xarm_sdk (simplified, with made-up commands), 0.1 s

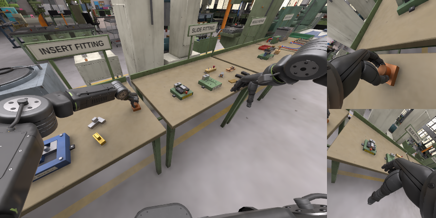R 441 -359 239, 0 0 -100, 100 0 0, 81, tips 13 -10 103, 18 89 104, 3 90 105, -11 90 102, -24 88 86. L 682 107 33, 0 0 -100, -95 30 0, 24, tips 12 -20 104, 20 -57 106, 5 -57 104, -8 -34 48, -18 -34 43. Base. Camera 135 -11 507, 71 -9 -70, -12 -99 0
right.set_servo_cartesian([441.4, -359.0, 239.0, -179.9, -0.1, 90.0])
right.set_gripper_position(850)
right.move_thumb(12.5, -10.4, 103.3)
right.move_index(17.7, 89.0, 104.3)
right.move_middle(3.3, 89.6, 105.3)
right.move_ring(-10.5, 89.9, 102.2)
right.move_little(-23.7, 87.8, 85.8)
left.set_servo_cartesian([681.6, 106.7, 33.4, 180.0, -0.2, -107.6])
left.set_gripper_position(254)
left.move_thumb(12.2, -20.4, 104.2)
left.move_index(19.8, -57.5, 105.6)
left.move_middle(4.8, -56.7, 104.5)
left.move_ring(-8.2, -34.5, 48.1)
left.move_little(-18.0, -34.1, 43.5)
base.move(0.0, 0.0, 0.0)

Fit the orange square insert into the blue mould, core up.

right.set_servo_cartesian([442.0, -359.1, 238.8, -179.9, 0.0, 90.0])
left.set_servo_cartesian([681.5, 108.2, 50.3, 180.0, -0.1, -107.6])
left.set_gripper_position(96)
left.move_thumb(15.2, -43.4, 97.2)
left.move_index(18.8, -44.5, 101.6)
left.move_middle(4.8, -47.7, 101.5)
left.move_ring(-8.2, -35.1, 47.7)
left.move_little(-17.7, -34.1, 43.3)
base.move(-0.1, -0.1, 0.0)
